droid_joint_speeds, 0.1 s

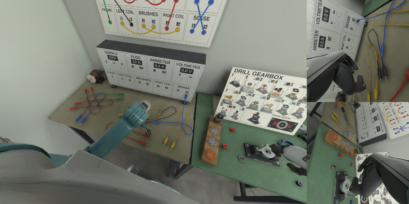R joints -8 30 25 129 53 -83 -51, 376 -371 162, 30 -25 -92, 66 76 0, 11, tips 18 28 106, 17 66 108, 6 43 74. L joints 5 14 -26 125 -21 -90 5, 407 223 104, 8 47 -88, -99 17 0, 11, tips 17 -28 107, 17 -66 108, 6 -43 74. Torso joints 407. Base. Head 21 51. Camera 110 28 618, 59 23 -77, 36 -93 0

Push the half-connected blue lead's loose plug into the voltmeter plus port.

[0.00, 0.00, 0.00, 0.00, 0.00, 0.00, 0.00, 0.88, 0.000, 0.000, 0.000, 0.000, 0.000, 0.000, 0.000, 0.000, 0.000, 0.00, 0.00, 0.00, 0.00, 0.00, 0.00, 0.00, 0.88, 0.000, 0.000, 0.000, 0.000, 0.000, 0.000, 0.000, 0.000, 0.000, 0.000, 0.044, -0.036, -0.39, 0.00, 0.00]
